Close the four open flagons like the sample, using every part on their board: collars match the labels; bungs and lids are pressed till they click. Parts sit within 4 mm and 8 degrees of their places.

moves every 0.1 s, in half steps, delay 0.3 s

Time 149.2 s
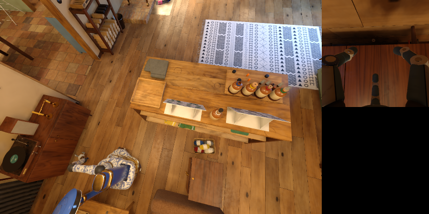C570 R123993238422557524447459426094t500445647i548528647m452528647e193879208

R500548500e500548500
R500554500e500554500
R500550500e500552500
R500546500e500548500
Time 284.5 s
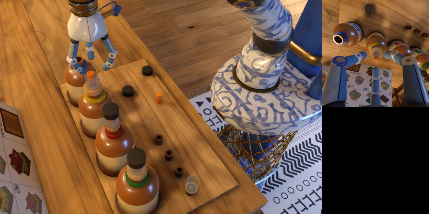C550 R463623391499600499531499405048t500468647i528516647m472516647e550560385

R538544565503508499500
R533564555503508499500
R528580546503508499500
R522594535502510501500
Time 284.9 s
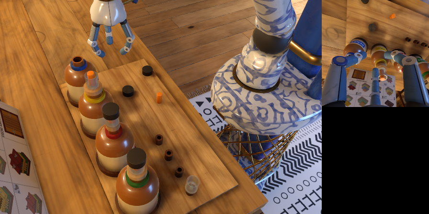C550 R472627408499600499525499403049t500468647i528516647m472516647e555555389

R517604527502508501500
R512608518502508501500
R508608512500508500500e444550483
R508604508e443552487
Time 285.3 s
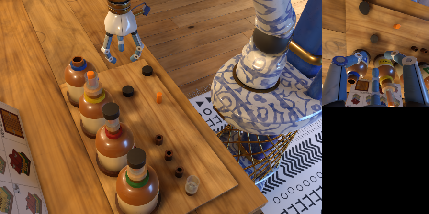C550 R477645417500600499519499402049t500468647i528516647m472516647e551558387

R505594504e447552487
R504568502
R502542501
R504518502
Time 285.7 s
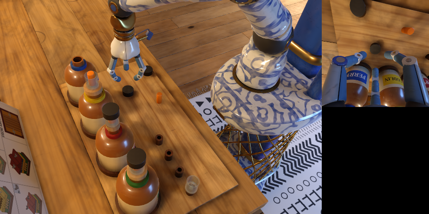C550 R478667419501600500515499401049t500468647i528516647m472516647e543565385

hold
hold
hold
hold
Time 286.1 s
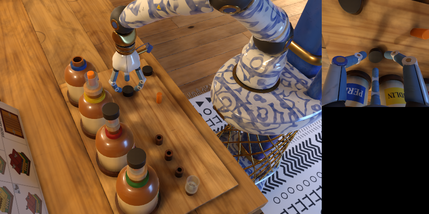C550 R478675419500600500515500401049t500468647i528516647m472516647e540567385

hold
R502512501t500506500i495497500m505497500
R501524503502502501500
R501526503i495497500m505497500
R502520501t500506500i495497500m505497500
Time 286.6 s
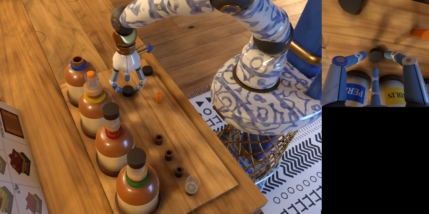C550 R478676419500600500515500401047t500469647i528516647m472516647e540568385

R504512502t500505500i495497500m505497500
Rt500503499i496498499m504498499
Rt500507496i490494495m510494495
Rt500512495i484491492m517490492
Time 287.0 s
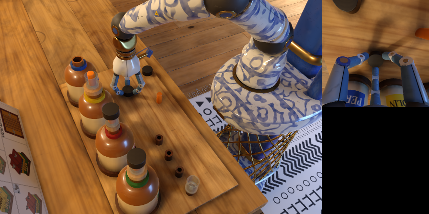C550 R478680419500600500514500401036t500475647i523513648m477513647e538570384

Rt500513494i483490491m518490491
R502502501i483491492
hold
Rt500512495
R502498501m517490492
R501480503
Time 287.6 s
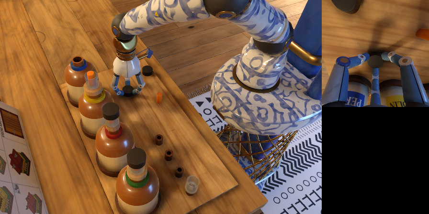C550 R478680419500600500514501401034t500476646i522512646m478513646e538570384

R501458503
R502430501
R501406498
R500394494499500502500
